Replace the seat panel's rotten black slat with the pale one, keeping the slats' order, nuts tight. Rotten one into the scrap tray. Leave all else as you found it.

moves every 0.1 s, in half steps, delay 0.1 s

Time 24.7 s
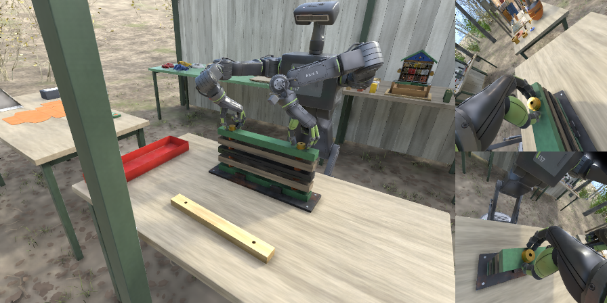C527 R503595503500600500595500532037t515521624i523572625m506573625r490541564l478539559e493548563 L564595460501600501415500552036t515479624i524428625m506428625r491459563l478461558e615525477

R501496501500594503500r500499501 L503498500500592500500
R501496504499610501500e453492603 L503496503500610500500r500500502l500500501e573476485
R503496503500616500500r500499501 L504498504500614500500
R501496501500610500500e475476591 L506498503500608500500
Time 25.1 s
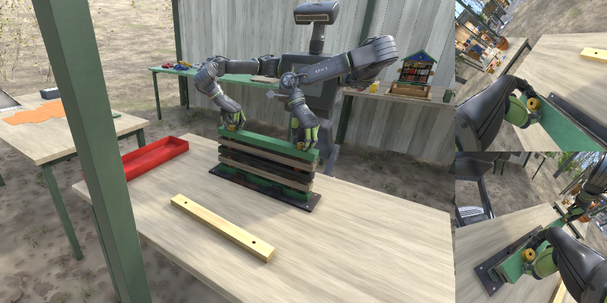C527 R503595503499600500596501471037t515521624i523572625m506573625r490540565l478539559e484546580 L564595459500600500461500592036t515479624i524428625m506428625r490459565l479461559e626520475

R501496499500602503500 L504500499501600501500e594506484
R503496497500592503500e496454552 L503498497501590501500
R504498499499580501500 L504498499500578500500
R501498501499572501500e508452517 L504500499500570500500
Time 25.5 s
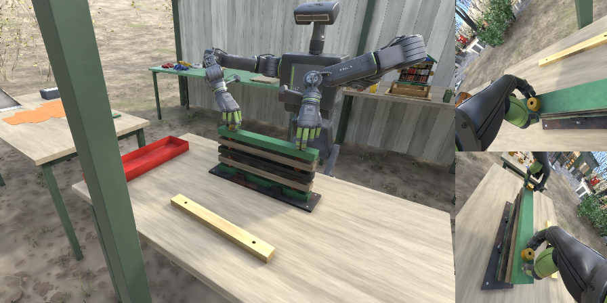C527 R503595503499600500548501412037t515521624i523572625m506573625r490540566l478539559e481539596 L565595460500600500536500593036t515479624i524428625m506428625r490459566l479461560e646521472

R501496501500568500500 L503500500501568501500
R501496501500570500500e509470495 L503498500501568501500e548518499
R501498501499570501500e502502487 L503498500499566501500
R500498500499570501500 L503498500499566501500
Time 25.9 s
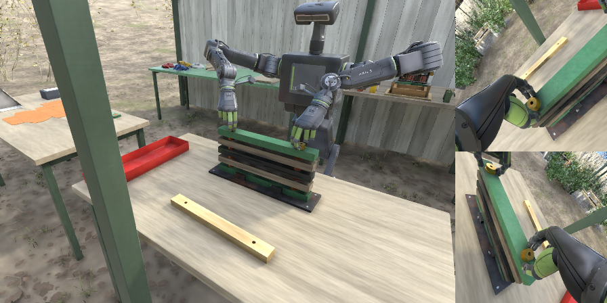C527 R504595503500600500497500400037t515521624i523572625m506573625r490540566l478539559e483530598 L565596460500600500579499562036t515479624i524428625m506428625r490459566l479461560e659525471

R500498500500568500500 L500498500500568500500
R501496499500568500500 L500496500500568500500e512554486
R503498500499568501500 L501498501500566500500e508576482
R503498500499568501500 L503500500500568500500
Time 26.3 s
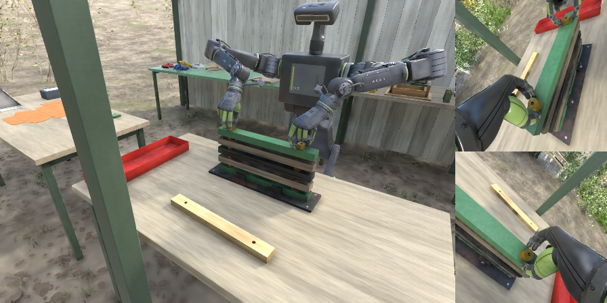C527 R504595503500600500449500414037t515521624i523572625m506573625r490540566l478539559e484529592 L565595459500600500599500516036t515479624i524428625m506428625r490459566l479461560e663532469

R504498502500576500500 L503500500500578500500
R503498503500584500500 L500498503499586501500
R501498501501592501500 L500498503499594501500
R501498501501604501500 L500498503500604500500
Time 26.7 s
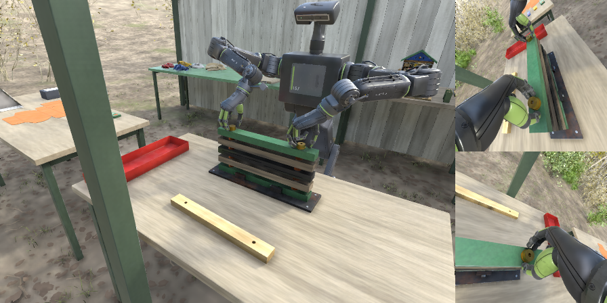C527 R504595503500600500410500456037t515521624i523572625m506573625r490540566l478539559e490527578 L565595459500600500592500460036t515479624i524428625m506428625r490459566l479461560e659544466

R504498502500612500500e551510416 L499498501500612500500e388514499
R503500503501612499500e559494425 L499498501500614500500
R501498504501592499500e552490441 L498496504497594500500
R503494503499560501500 L500496506497562500500
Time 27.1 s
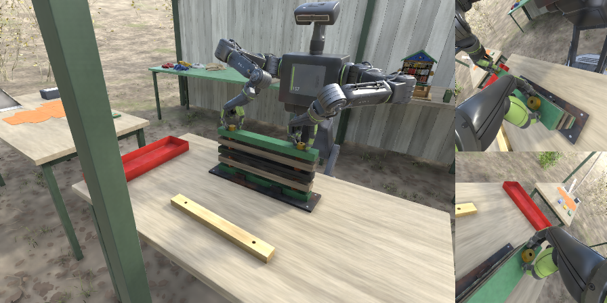C527 R504595503500600501407500536037t515521624i523572625m506573625r490540566l478539559e500527561 L565596459499600501533501406036t515479624i524428625m506428625r490459566l479461560e637548466

R501496504499532501500t500505500i500496500m500495500 L501496504499534499500t500491500i500505500m500504500
R501498504500512500500
Rt500505500i500496500m500495500 Lt500496500i500505500m500504500
Rt500504500i500496500m500495500 L501500501t500498500i500505500m500504500
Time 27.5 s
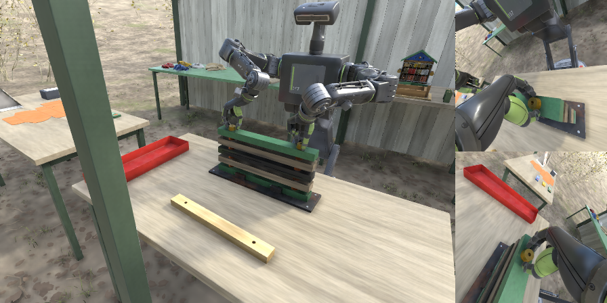C527 R504595503500600500422500562030t515524624i523569625m506569625r490540566l478539559e504527557 L565595459499600501503501400027t515473624i524431625m506431625r490459566l479461560e628548468

R500500500500492500500t500504500i500496500m500495500 L501498501499492499500t500498500m500504500
R500498500500478500500t500504500i500496500 L503498503499480499500t501493499i499505499m500503499r500500499
R500498503500452500500t501514496i499494498m500494497r500500499l501500499 L501498501499452501500t503472489i498515495m499513494r500500497l500500498
R500498503500418500500t503532487i498485495m500485493r500500497l501501498e474476543 L503500500499418501500t506459479i497522491m499520490e586498487
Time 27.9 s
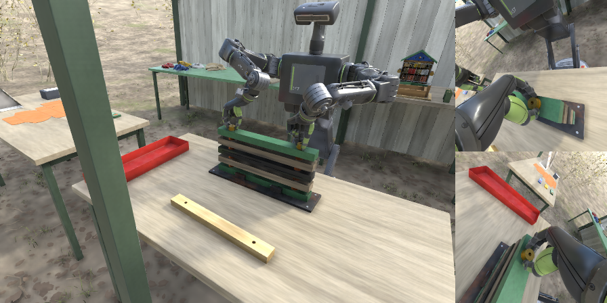C527 R504595503500600500417500556023t515528625i524566625m506565626r490540566l478539559e504527557 L565595459500600500510500401022t515471624i524434626m506434625r490459566l479461560e629548467

R500496503499396499500t505541479i497481492m499481490l501501497 L504498502500394500500t505467484i497518493m499516493r500500497l501500497
R499496501499386499500t505537482i498483493m499482491r500500497e454482577 L504498504500384500500t506466484i496521493m500519492r500500497e612486498
R499496501499392499500t505535484i498482494m499481491r500500497l501500498 L503498503500390500500t508466483l501499498
R496496501499404499500t504532486i499483494m501483492l500500498 L501498504500402500500t508468485i497519493m500518492r500500497l501500498e572472510
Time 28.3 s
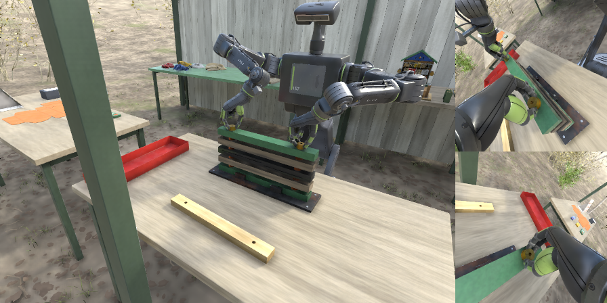C527 R504595503500600501401500487018t515531624i523565625m504564625r490540563l479540557e496522570 L565595459500600500574500432018t512468623i524436625m506435625r490459562l479461557e651546466

R496496501499414499500t503527489i498486496m501485494r500500497l500500498 L500498503500412500500t509474490i497515495m499515494l500500498e550454514
R497496500499422499500t502522492i498489497m502489496l500500498 L500498503500420500500t508482494i497511496m499510496r500500497l500500498
R497496500499428499500t501517495i498492498m501492497r500501497l500501498e476516557 L500498503500426500500t508489497i497507498m499507498l500500498
R499498499499430499500t500512497i499494499m501494498r500501497l500501498 L500498503500430500500t506492498i498505498m500504498r499499497l500499498
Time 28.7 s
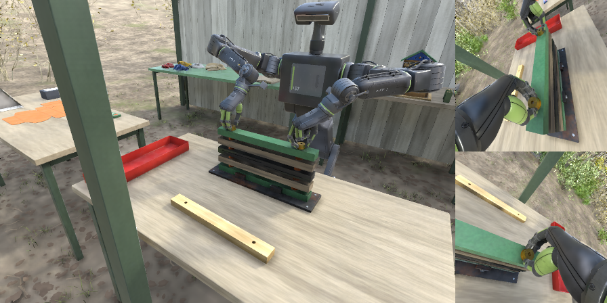C527 R504595504500600501431500428019t515530624i524564625m505563625r490540560l479540554e487525587 L565595459500600500600500494018t513469623i525436625m506435625r491460559l479460554e663538468

R500498500500432500500t500509498i499496499m501496498l500501498e490506542 L501498504500432500500t505494499i498505499m500503499l500499498e494474503
R499498501501432499500t500506498i500498499m501498499r500501499 L501498504499432499500t504492498e486492499
R501498501500432497500t500505499i500499500m500499500r500502500 L501498504499432499500t504485496i498509498m500506498r500498499l500499499
R501498501499432499500m500498499l501500501 L500498503500430500500t504480493i498512496m500508497
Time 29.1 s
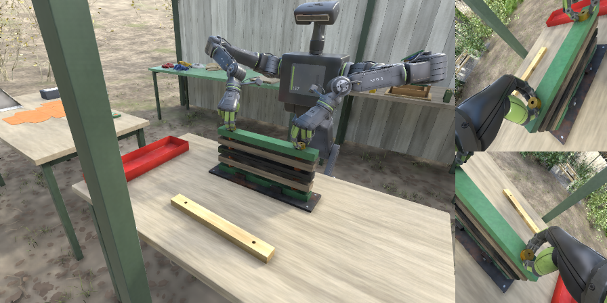C527 R504595503499600501476501403020t515529624i524564625m506563625r490541557l478541552e484527596 L565595459500600500590500544020t515470624i524435626m506435625r490459557l479459552e663533469

R503498503499432499500t500510497i499496499m500496498r500501501e485546508 L498498504500430500500t504480493m500509497
R503498503499430499500t501513497i499494498m500495498 L500498503499430499500t504479493i498513496
R501498504499430499500t501511497r500500499l500501499 L500498503499432499500m500510496
R503498503500424500500t501513496i499493498m500493497 L499498501500426497500e426482502
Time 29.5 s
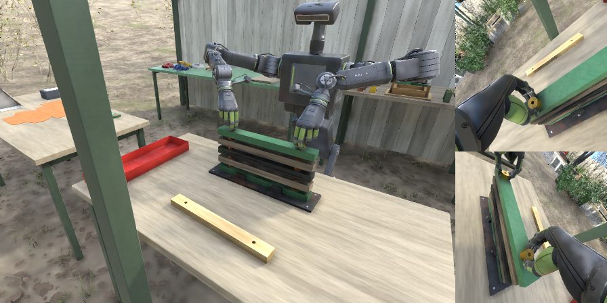C527 R503595503500600500527500404020t515529624i524565625m506564625r490542558l479541553e481535599 L565595459499600500556500583019t515470624i523436625m506436625r490457556l478458551e655530469

R503498503500416500500t501513496i499492498m500492497 L499498501501418499500t505480494i499512497m500509497
R503498503500410497500t501514496i499491498r499501499 L499498501500410500500t505481494i499510497m500507497e409490510
R503498503499398499500t502517495i499490497m500490496 L499498501499398499500t505482494
R503498503499388499500t503519494i499489497m500489496e534516398 L499498501500388497500t505485496i498507498m500505498
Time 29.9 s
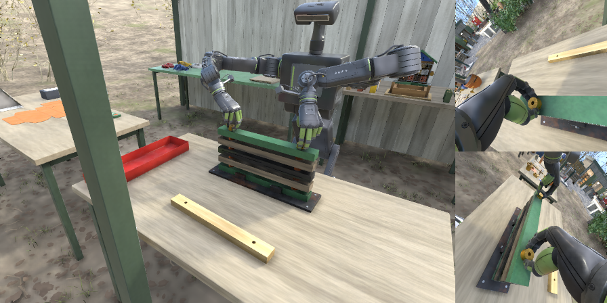C527 R503595503500600500577500436020t514530624i524565625m506565625r490543557l478542551e482544590 L565595459499600500498500600019t514471624i524437626m506437625r490457556l478458551e639527470

R503498503500384500500t503516495i499491497m500490496r500500499l500500499 L499498501501386499500t505487496i499506498m500504498e403500527
R504496504500390500500t503517495 L500498500500392500500t505487497m500504499e413480536
R504496504500422500500m499490496 L500498500499420499500e436482531
R503496506500454500500t503513496i499494498m499493497 L500496500499452499500t504490498i499505499m500503499
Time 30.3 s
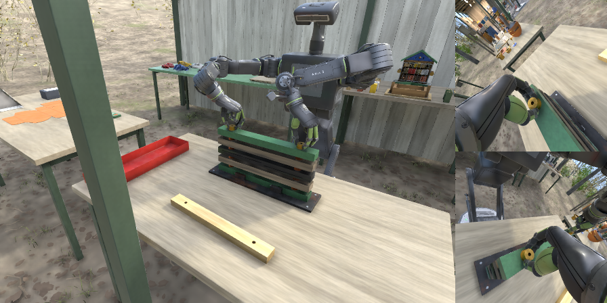C527 R503595503501600499599499514019t514530624i524564625m507564625r490543556l478542551e491546568 L565595460500600500426500567020t514471624i524437625m506436625r490457556l478458551e619526475

R501496504501478501500t501505499i500498500m500498499 L500496500500478500500t502497499i499502499m500501499
Rt500499500i500501500m501502500 L500498500t501501500i500499500m500499500
Rt500497500i500504500m501504500 Lt501504500i500497500m500497500
R500498506500502503500t500496500i500505500m500506501 Lt501505500i500495500m500495500
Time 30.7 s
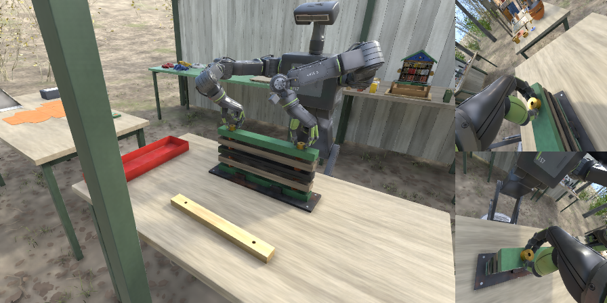C527 R503595503501600500594499535021t514528624i524565625m506564625r490543556l478542550e495546562 L565595459500600500413500549022t512472624i524436625m506435625r490457556l478458551e615525477

R501498504500514503500t501493500i500507500m500508500r500498503l501498503 L503498503501514499500t502507500i500492500m500492500r500501502l500501501
R500498503500532503500t501495500r500498506l501498505 L503498503501532499500t501505500i500494500m500495500r500502506l501502505
R500498503500566503500r500499505l500499504 L503498503500566500500t501502500i500497500r500501504l500501504e533478494
R501498504500596500500m500501500r500500503l500499506 L503498503500596500500r500501503l500501503
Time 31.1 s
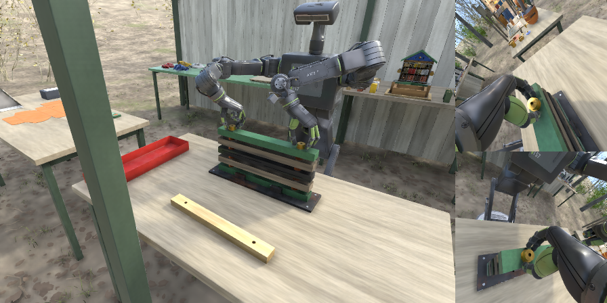C527 R503595503500600500597500524035t515522624i524572625m507572625r490541559l478540553e492546565 L565595459501600500419500559036t514479624i524428625m506428625r490458558l478460553e617525477

R501496504500612500500r500500502 L503496503500610500500r500500502l500500502e576478485
R503496503500614503500i499500500r500500502l501499503e463486602 L503496503501612501500
R503496500499606501500r500500502l501500501 L504498502501604501500r500500502
R503498500499596501500r500500502l501500501e487466569 L506498500500594500500r500500502l500500502e587508486
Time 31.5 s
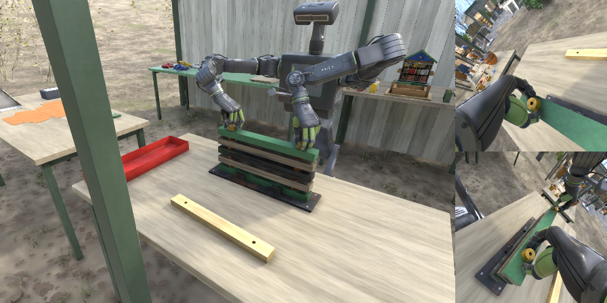C527 R503595503499600501586501449037t515521624i524573625m507573625r490541563l478539559e483545586 L564595460501600500484500599036t515479624i524428625m506428625r490459562l478460557e632520474

R501500499500586500500r500500502e498452548 L504500499500584500500r500500502
R501496499500578500500r500500502 L503500500501576501500r500500502
R501496501499570501500 L503498500500568503500l501500501e563516494
R501498501499566501500r500499501 L503498500499564501500r500501501
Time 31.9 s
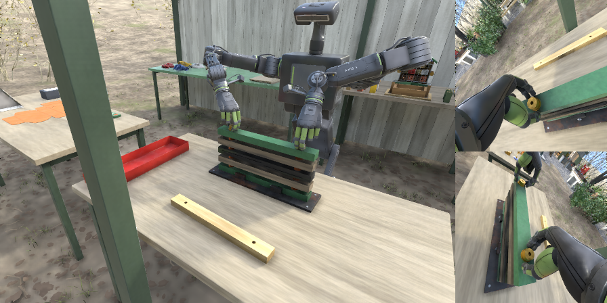C527 R503595503500600500537500407037t515521624i523573625m507573625r490541565l479539560e482536598 L565595460501600500548500588036t515479624i524428625m506428625r490459565l478460558e650522471

R501498501500568500500 L503498500500566500500r500501501
R501498501500568500500e505494487 L503498500501566501500
R501498501499566501500e499514482 L501498499501564501500
R501498501499568501500 L500498500500566500500
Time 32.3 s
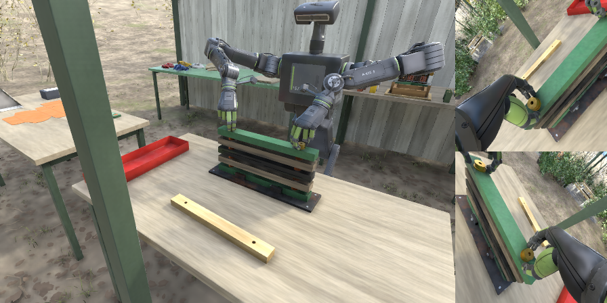C527 R504595503500600500488500401037t515521624i523573625m507573625r490540566l479539560e483529598 L565595460500600500584500554036t515479624i524428625m506428625r490460566l479460559e660526471

R501496499500568500500 L500498500499566501500e515546489
R501498499500566500500 L501500501499566501500e511568485
R503498500501568501500 L504500502500568500500e496570484
R504496502501574501500 L503498500499574499500
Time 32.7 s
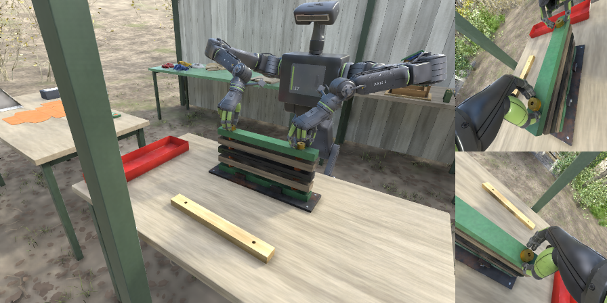C527 R504595503500600500441500419037t515521624i523573625m507573625r490540566l479539560e485528590 L565595459500600500600500508036t515479624i524428625m506428625r490460566l479460559e664535469

R501496501500582500500 L501498501499584499500
R501500501500588500500 L500498503500590500500
R503500503500600500500e546496414 L500498503500602500500
R503500503501610501500 L499498501499610501500
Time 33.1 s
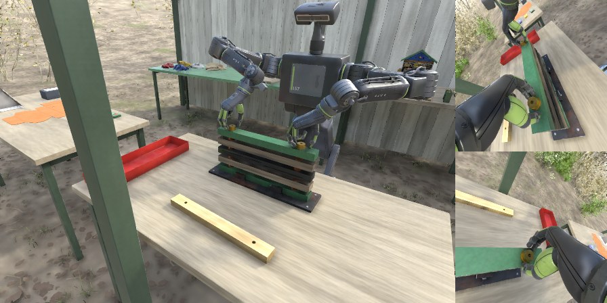C527 R504594503500600500405500468037t515521624i523573625m507573625r490540566l479539560e491526575 L565595459501600500586500449036t515479624i524428625m506428625r490460566l479460559e656545466

R503498503501612501500e552508420 L499498501499614501500e382508507
R503500503500600500500e552500436 L500498503500602500500
R500496503500570500500e542492457 L500496506499572499500
R501496504500540500500t500505500i500496500m500495500 L500496506499542499500t500495500i500505500m500505500
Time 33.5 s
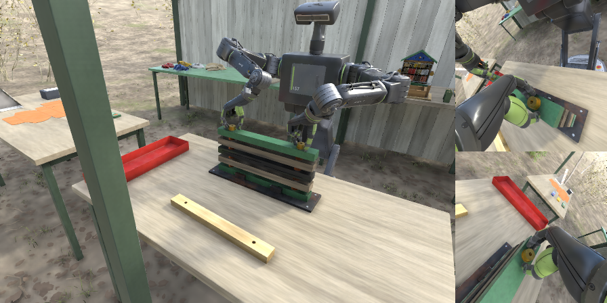C527 R504595503500600500411500546037t515521624i523573625m507573625r490540566l479539560e502526559 L565595459499600501522501403036t515479624i524428625m506428625r490460566l479460559e634548467

R501496504500518500500 L501496504499518499500
Ri500496500m500495500 Li500505500m500505500
R501498501t500504500i500496500m500495500 Lt500496500i500505500m500505500
Rt500504500i500496500m500495500 Li500504500
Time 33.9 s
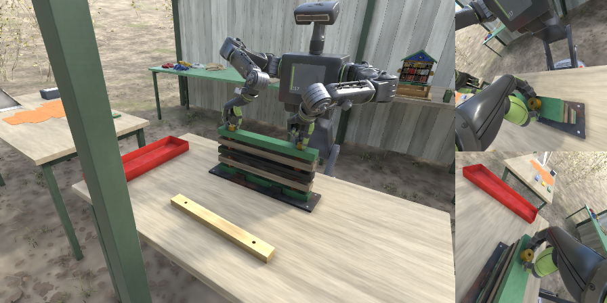C527 R504594503500600500422500562028t515525624i523569625m507568625r490540566l479539560e505526556 L565595459500600501503501400027t515474624i524432625m506432625r490460566l479460559e628548468

Rt500504500i500496500 Lt500497500i500501500m500501500
Rt501507498i500497499m499496498 Lt501494499i499504499m500504499
Rt502524491i499489496m499488494r500501498l500500498 Lt502479493i498512496m500511495r500500498l500500498
Rt505538482i498482493m499482491r500500497 Lt504467486i497519493m499517492r500500497
Rr500500497l501500497 Lt503471488i498517494m499516492l501500497
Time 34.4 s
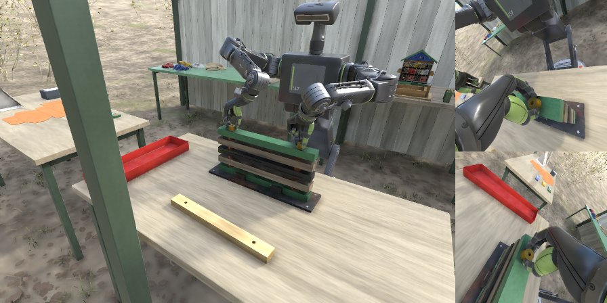C527 R504595503500600500422500562021t515529624i524565625m506565625r490540565l479539559e505526556 L565595459500600501503501400021t515470624i524435625m506434626r490460566l479460559e627548468

Rt505537483i497481494m499480491r500500497 Lt502480493i498512496m500512495r500500497
R499498501500496500500t504531487i497484495m499482492r500500497l501501497 L501496501499496501500t502483494i498511497r500500497l501499498
R499498501500482500500t504524491i497488496m499486494r500500497 L501496501499484499500t502484495i498510497m501510496r500500497l500500498
R500498500497462500500t505518494i498491497m500490496r500500497l500500498 L503498503499462499500r500500497l500500498
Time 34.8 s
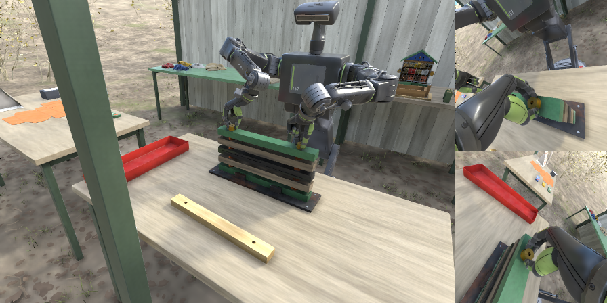C527 R504595503500600501421499561018t513531623i524564625m506564625r490540562l479539556e505526556 L565595459500600501505501400019t515469624i524435625m505435625r490460562l479460556e628548468

R499498501497428500500t505515496i499492498m500491497r500501497l500500498 L503498500499428501500t503483494m500511495r500500497l500500498e578498488
R497498500499400499500t505514496i499492498m500492497l500500498 L503498500499400501500t503486495i498509497m500509496l500500498
R497498500499388499500t504513496i499493498r500501498l500501498e456480573 L503498500500386500500t503485495m500510496r500499498l500499498e611490497
R499498499499388499500t503513496i499494498m500494497r500501498l500501498 L501498501500388500500t504482494i498511497m500511496
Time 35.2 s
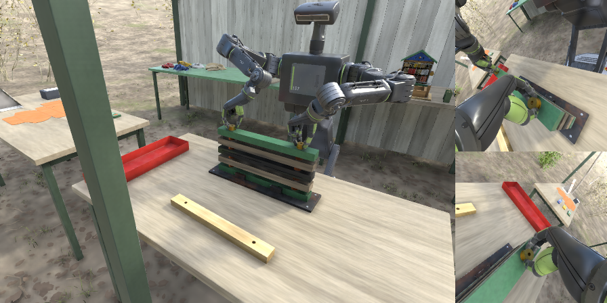C527 R504595503500600501401500516019t514530624i524564625m506563625r490541558l479540553e500523564 L565595459500600499552500414019t514470624i525436625m506435625r491460559l479460553e643547466

R499498499499398499500t503515496i499493498 L501498501500398500500t505476491i497513496m500513494l500499499
R499498499499408499500t503518495i499492498m501493497r499501499l500501499e460510577 L501498501501408501500t505475491i497514496m500514494r499499499l500499499e560458513
R499498499499414499500t503523492i499489497m500491496r499502499 L501498501501416501500
R500498500499422499500t503524491 L503498503500424500500t505476491i498513496r499499499
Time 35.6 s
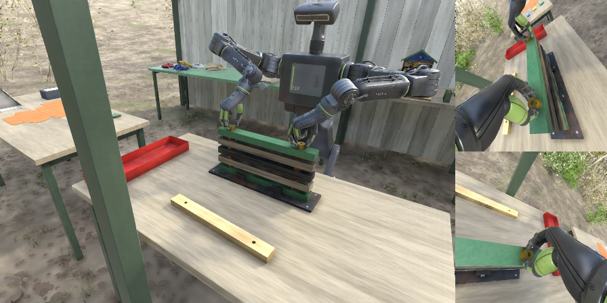C527 R504595504500600501418500443019t515529624i523564625m506563625r490542556l478541551e490522582 L565595459500600500597500475019t514470623i524436625m506435625r490459557l478459552e661542467

R500498500499428499500m500490496e479516554 L503498503500428500500t505478492i498512496m499513495r500498499
R500500500500430500500t503523493e487504545 L503498503500430500500t505481493i498510496m499511495
R501498501500432500500t503522493m500491497 L503498503500432500500t505483495i498510497m499510496e487484501
R503500500499432499500t502520494i498490497 L501498501499432499500t505485495i498509497
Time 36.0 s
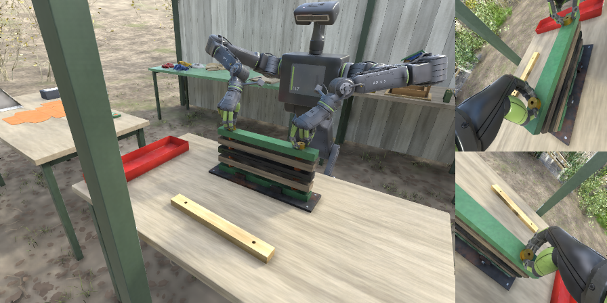C527 R503594503500600501461500408019t515530624i524564625m506563625r490543556l478542551e485525594 L565595459499600500596501530019t514469623i524436625m506435625r490457556l478458551e664533470

R503500500499434499500t501515496i498492498m500493498 L500498503500432497500t504482494i498511496
R503500503500434497500t501512497i499495499m500496499e485544511 L500498503501432499500t503483494i498511497
R503500503500432497500t501511497 L500498503500432500500
R504500504499430499500t501508498i500496499m501497499 L500498503500432500500t504478492i498513496m500512495
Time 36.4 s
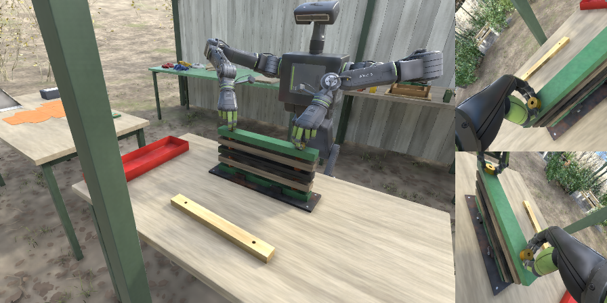C527 R503594503500600500510500401019t515529624i523564625m506563625r490543556l478542551e483531599 L565595459500600500569500572019t514470623i524436625m506436625r490457556l478458551e658531469

R506500503500428500500t500508498 L501498501500430500500m500511495
R506500503501418499500t500509498i499494498 L501498501501420499500i498512496e420484505
R506500503501410499500m500496498 L501496501501412499500i498511496
R504500504499402499500 L500496500500402500500t505479493m500510496e406494513
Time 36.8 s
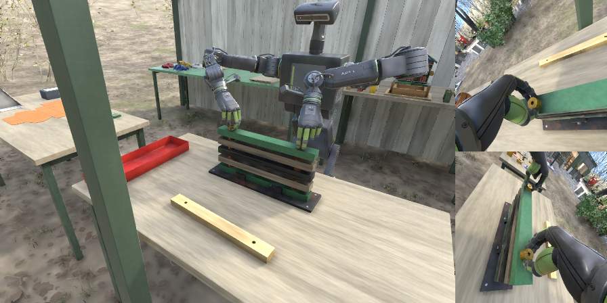C527 R503594503500600500561500421020t515529624i524565625m507564626r490543556l478542551e481541594 L565595459500600500521500598019t514470623i524436625m506436625r490457556l478458551e644528469

R504500504499390499500t502511497m500494497 L500496500500390500500t505480493i498510497
R504500504500386500500t503513496i499493498m500493497e545514389 L500498500501386499500i498509497m500509496e404504523
R503500503500388500500t504515496i499492498m500491497 L500498500501388499500t505481494m500508496e409488534
R503498503500410500500t504517495i499491498m500491497 L500496503500410500500t506481494i499508497e429480535
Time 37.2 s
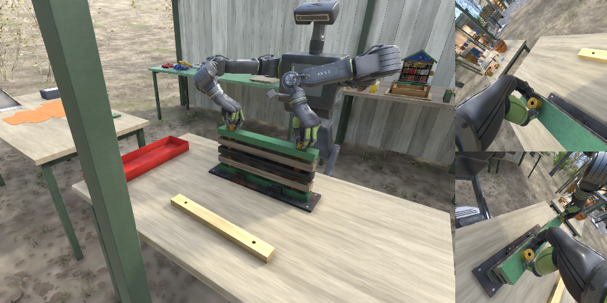C527 R503594503500600499599499487020t514530624i523565625m506564625r490543556l478542551e487546575 L565595459500600500446500584019t513471624i523437625m506436625r490457556l478458551e625527473

R504498504501442501500 L500496500500442500500t505483495i499507498m500507497
R503500506501470501500t501508498i500496499m500496498 L500496500501470501500t502493498i500503499m500504499
Rt499500500i500501500m500501500 Lt500501500i499500500m500500499
Rt499498500i500504500m500504500 Lt501503500i500498500m500498500
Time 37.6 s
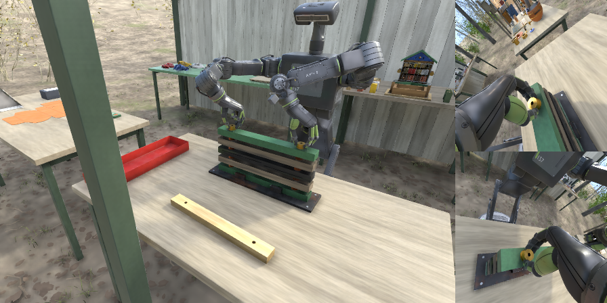C527 R503594502502600499594499535020t515529624i523564625m507563626r490543556l478542551e494547562 L565595460501600500413501550020t513471623i524436625m506436625r490457556l478458551e615525477

Rt500497500i500506500m500506500 Lt501504500i500496500m500496500
R500498503500510503500t501494500i500507500m500509500r500499502l500499501 L500498503500510500500t502507500i500492500m500492500r500501502l500501501
R500498503500526503500t502494500m500506500r500498506l501498505 L503498503500524500500i500494500m500494500r500502506l500501503e507488502
R500496503500556503500t501496500r500499504l500499504 L503498503500554500500t501503500r500501505l500501503
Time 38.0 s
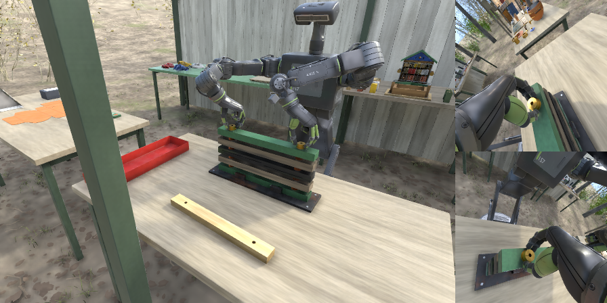C527 R503595503501600500594499533030t514525624i523570625m507569625r490543556l478541551e494547563 L564595459500600500414500551029t513476624i524432625m506432625r490457556l478458551e615525477

R500496503500588503500r500497504l500499503e455492579 L503498503501588501500t501501501r500501503l501502506
R501498504501608501500r500498504l500500502 L503498503501608501500r500500502l500501503
R503496503501616501500 L504498502500614500500r500500502l500500503e586484481
R503496500499610501500t500501500l501500502 L504498502500606500500r500500502l500500502
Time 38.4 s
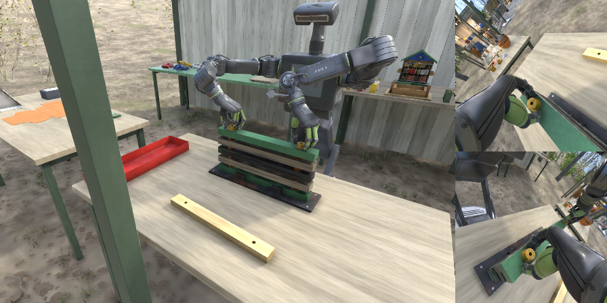C527 R503595503500600500597500475036t515521624i523572625m507572626r490540562l478540556e485546579 L565595459500600500458500591036t515479624i524428625m506428625r490459562l478461557e626521475

R501498499499598501500r500500502 L504500502500596500500r500500502l501501502e584502485
R501498499499590501500l500500502e495460554 L503500500501588501500r500500502l501500501
R503496500499580501500r500501501l500500502e503448536 L503498500501578501500r500500502l501500501
R501498501500570500500r500501501 L504498499499568501500l500500501
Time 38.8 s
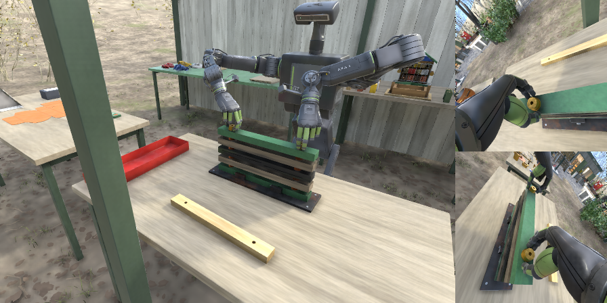C527 R503595503499600500553500415036t515521624i523572625m507572626r490539565l478540558e481539596 L565595460500600500532500595036t515479625i524428625m506428625r490459564l479461559e645520472

R501498501500568500500 L504498499499566501500r500501501
R501498501501566501500 L503500500500564500500
R501496501500566503500e509478489 L503498500500564500500e538516500
R501498501499568501500e501510483 L501498501501566501500
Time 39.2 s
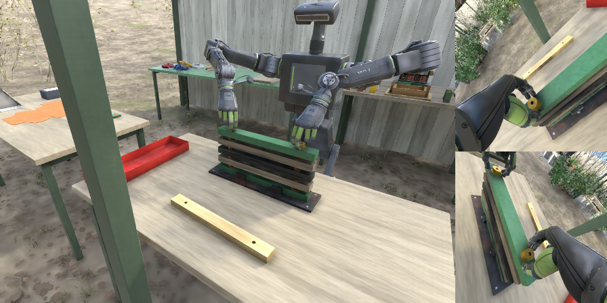C527 R504595503500600500504500400036t515522624i523572625m507572626r490540566l478540559e483529598 L565595460500600499574500567036t515479625i524428625m506428625r490460566l479461560e658525471

R500498500499568501500e497524476 L500498500501566501500
R500496500500568500500 L500498500500566500500e517544489
R503498500500568500500 L500498500497566500500e509568483
R503498500499568501500 L504500499499568501500e498572483
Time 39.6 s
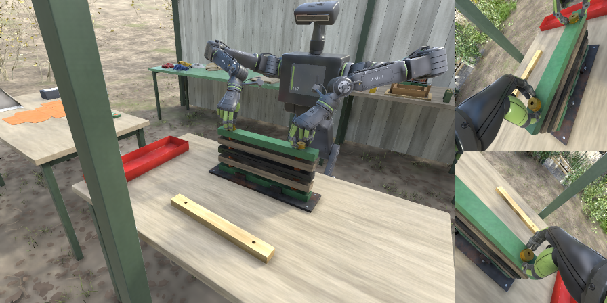C527 R503595503500600500455500411036t515522624i523572625m507572626r490540566l478540559e483531594 L565595460500600500597500524036t515479625i524428625m506428625r490460566l479461560e663530470

R503498500499572501500 L506500500500572500500
R503496500500578500500 L503498503500580500500
R503498503500584500500 L500498503500588500500
R501500501500596500500 L499498501500598500500
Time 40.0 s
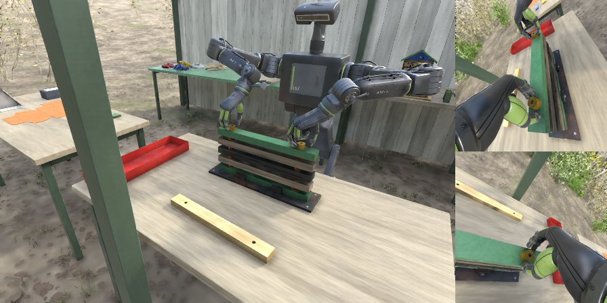C527 R504594503500600500415500447036t515522624i523572625m507572626r490540566l478540559e488528581 L565595459500600500595500470036t515479625i524428625m506428625r490460566l479461560e661543467

R501500501501608499500e548506413 L499498501499608501500e400518494
R503500503503614500500e558496418 L498498504499614501500
R503498503501610501500e563486426 L498496504497610500500
R503496503501580501500e549486450 L501496504499582499500
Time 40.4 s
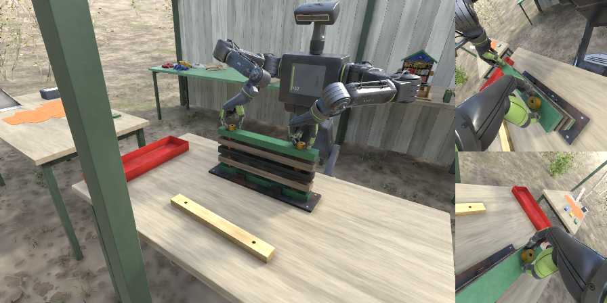C527 R504595503500600500403500524036t515522624i523572625m507572626r490540566l478540559e498528563 L565595459499600501545501411036t515479625i524428625m506428625r490460566l479461560e641547466

R501494504500548500500t500505500i500496500m500495500 L501496504499550499500t500494500i500503501m500504501
R501496504499522501500i500495500m500494500 L501498504499524499500i500509501
R500500503500506500500t500505500m500494500 Lt500494500i500504500m500505500
Rt500504500i500495500m500495500 Lt500495500i500506500m500506500
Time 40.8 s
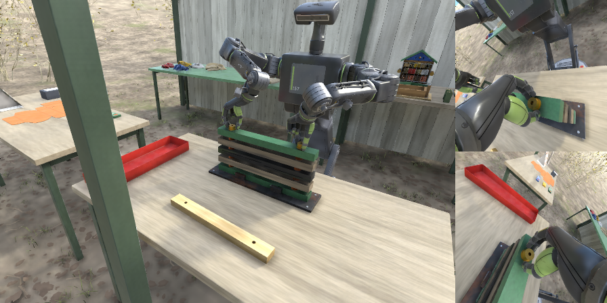C527 R504594503500600500421500562029t515525624i523569625m507569626r490540566l478540559e505526557 L565595459499600501504501400029t515475625i524431626m506431626r490460566l479461560e628547468

R501498501500498500500t500504500i500496500 Lt501489497i499506498m500506498l500500499
R501498501500488500500t501512496i499494498m499493497r500500499 L501498501499488499500t503473490i498515495m500513494r500500497l501500498
R501498501500470500500t503531487i498485494m499484492r500500497l501500498 L501498501497470500500t505462481i497521491m499518490l501500497
R500498503499438499500t505541479i497480492m499479489 L501498501499438501500t504467485i498518493m499517492r500500497
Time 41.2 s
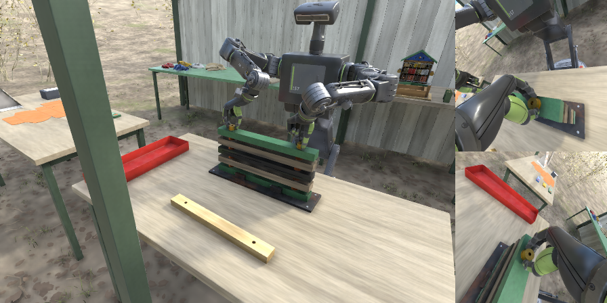C527 R504595503500600501419500559022t515529624i523565625m507565626r490540566l478540559e504526557 L565595459500600501506501400020t515470624i524435625m506434625r490460565l479461559e628547468

R499496501499408499500t504538481i498481493m499480490r500500497l501501497e466476552 L503498500499406501500t503476491i498514496m499513495r500500497l501500497e594498490
R499496501497392500500t504538481i498481493m498478489r500500497 L501498501500390500500t502477491i498513496r500500497
R497496503497386500500t503535484i498483494m498479490l501500498e452488581 L501498501500384500500m500513495r500500497l500500498e607482502
R496498504500396500500t502530487i497486496m501481492r500500497l500500498 L501498501500394500500t502479492i497512496m500512495r500500497l500500498
